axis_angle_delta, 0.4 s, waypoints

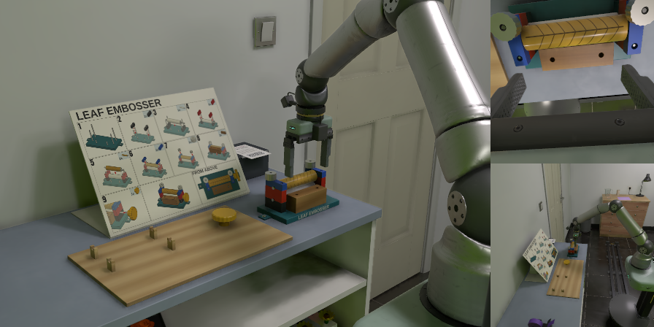R 594 -217 120, 2 0 -100, -3 -100 0, 110. Base. Camera -312 778 576, 71 -63 -32, -66 -75 0

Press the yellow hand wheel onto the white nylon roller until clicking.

position: 1.8 8.7 1.5; rotation: -0.12 -0.57 -0.81 21.7
